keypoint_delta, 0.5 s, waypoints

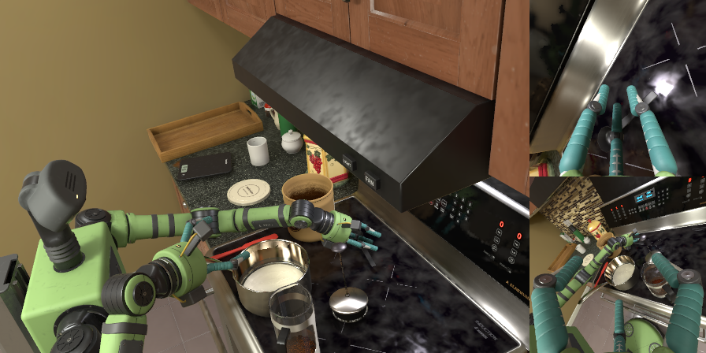R -169 584 727, 52 33 79, 84 -4 -53, 102. L 171 923 1096, 82 57 3, -14 26 -96, 32. Camera 983, -8 52 85, 99 15 0

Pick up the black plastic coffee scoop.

R500500500 L502508500500500500500500500
